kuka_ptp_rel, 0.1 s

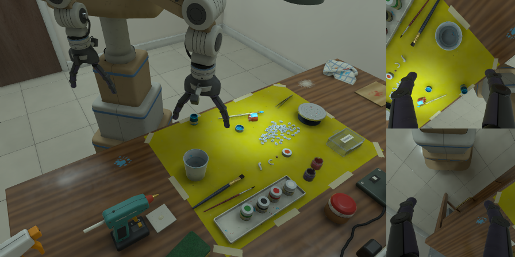R joints 79 -18 -98 76 -83 -10 95, 281 37 899, 0 0 -100, 0 100 0, 126, tips 0 -74 146, 0 74 147. L joints 86 -14 100 91 79 -5 -77, 374 424 913, 0 0 -100, 0 -100 0, 126, tips 0 75 146, 0 -74 147. Torso joints 579. Camera 923 525 1396, -71 -16 -68, -23 97 1

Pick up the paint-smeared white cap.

R: PTP_REL {A1 0.00, A2 0.01, A3 0.05, A4 0.01, A5 -0.06, A6 -0.08, A7 0.00}
L: PTP_REL {A1 -0.37, A2 -0.12, A3 -0.57, A4 0.00, A5 0.46, A6 -0.42, A7 0.13}
SET_torso({t1 -9.1})
